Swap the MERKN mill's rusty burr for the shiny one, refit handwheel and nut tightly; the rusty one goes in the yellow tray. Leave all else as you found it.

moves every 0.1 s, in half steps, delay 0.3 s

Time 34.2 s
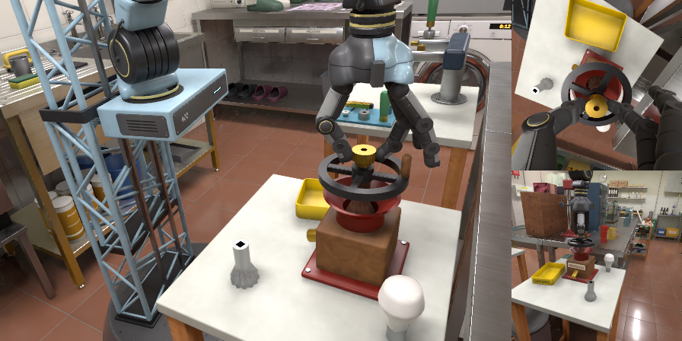C529 R537570387500600500600500508031t500471675i530594676m500526678r470594676e465437452

R499498497500408500500
R499496497500408500500
R499496497500408500500
R501496498500410500500
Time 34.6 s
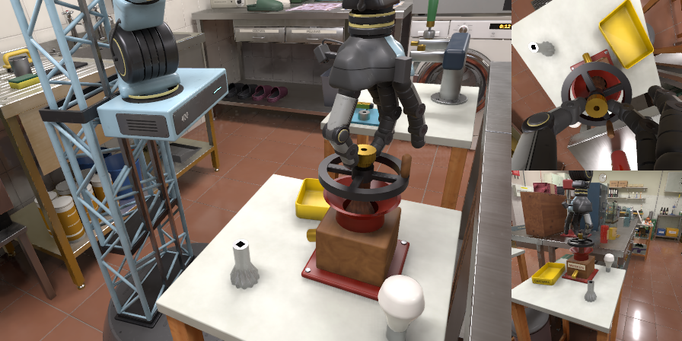C529 R537570387500600500573500568031t500472675i530594676m500526678r470594676e461437448

R501496498499408502500
R501494498499406502500
R501494498500406500500
R501494498500406500500
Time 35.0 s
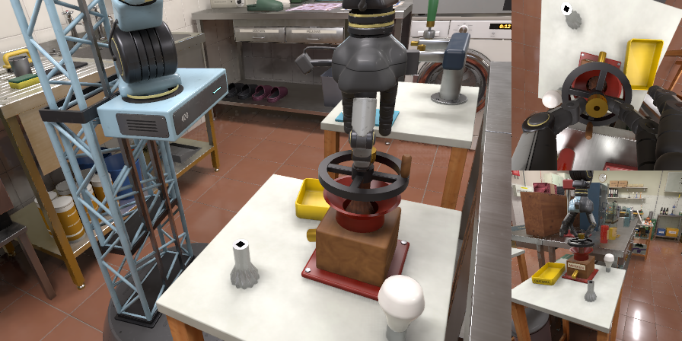C529 R537570387500600500516500599031t500472676i530594676m500526678r470594676e458438444

R500494500500404500500
R500494500500424500500
R500494500501462498500
hold
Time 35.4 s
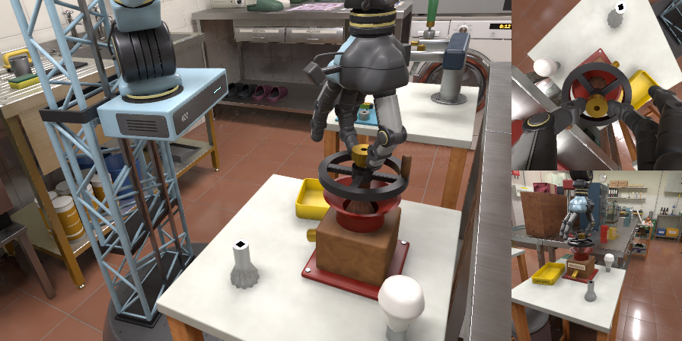C529 R537570386499600500449500586031t500472676i530594676m500526678r470594676e454440439

hold
R500500500500500500500
hold
hold
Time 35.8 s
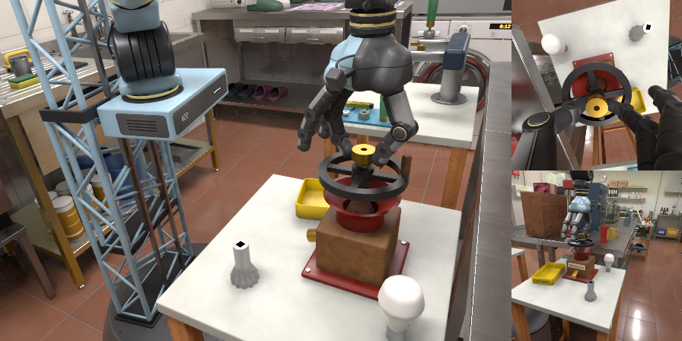C529 R537570386500600501429499570031t500472676i530594676m500526678r470594676e452440438

hold
R500496500500502500500t500509497m500485495
R500496500498506499500t500504499m500494498
R500498500498508499500t500499500m500501500
R500498500500510500500
R500500500500520500500t500499500
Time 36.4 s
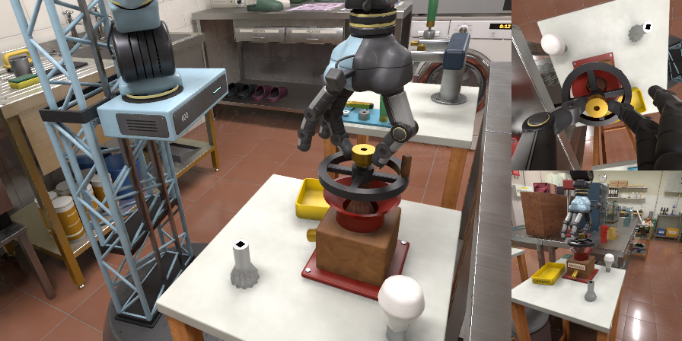C529 R537570386500600500430500571032t500472676i530594676m500527678r470594676e453440438

R500500500500536500500t500499500m500501500
R499500502500562500500t500497500i500504498m500502500r500504498
R502500501500582500500t500495500i500510495m500504500r500510495
R500500500500594500500i500515492r500517491
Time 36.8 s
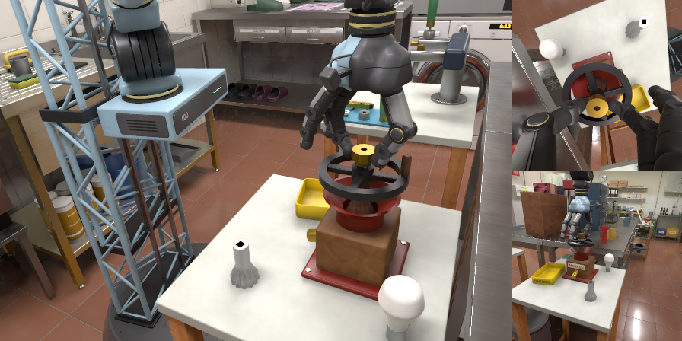C529 R537570386500600500442500581035t500470676i530594676m500528678r470594676e454440439

R500500500500596500500i500521488r500517490
R500500500500594500500i500515490r500516489
R500500500500592500500i500512492r500513490
R500500500500592500500i500509493r500510492
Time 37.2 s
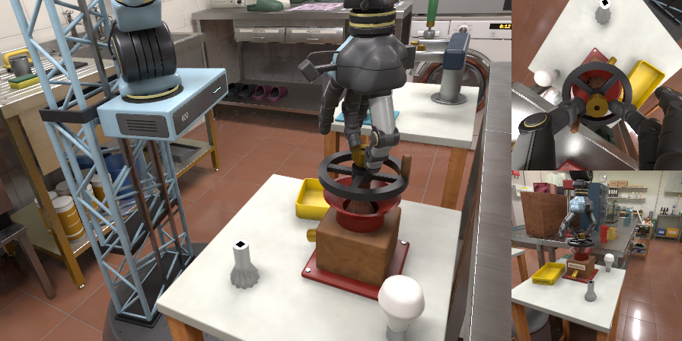C529 R537570386500600500502500600043t500466676i530609668m500532678r470609668e458438444

R499500502500592500500
R499500502500592500500r500504497
R500498500500592500500
R500498500500590500500i500501499
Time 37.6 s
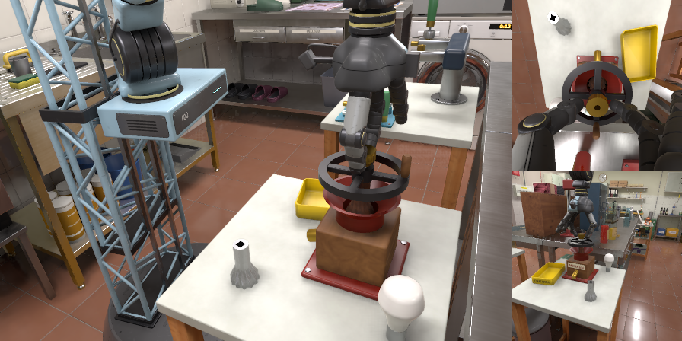C529 R537570386500600500564500577044t500465676i530623658m500532678r470622658e462437448

R500498500500590500500
R500500500500592500500
R502500501500592500500
R500500500500590500500
